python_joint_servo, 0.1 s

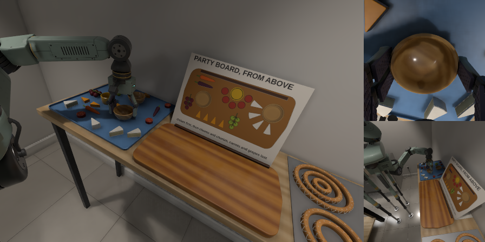R joints -48 102 74 118 72 98 107, 622 -94 39, 0 0 -100, 0 -100 0, 80. Torso joints 583. Base. Camera 83 -346 435, 81 1 -58, 13 -98 16
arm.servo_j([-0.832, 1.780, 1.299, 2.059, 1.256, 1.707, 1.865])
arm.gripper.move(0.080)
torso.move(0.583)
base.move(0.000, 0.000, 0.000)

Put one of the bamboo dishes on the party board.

arm.servo_j([-0.823, 1.791, 1.286, 2.055, 1.240, 1.713, 1.854])
arm.gripper.move(0.075)
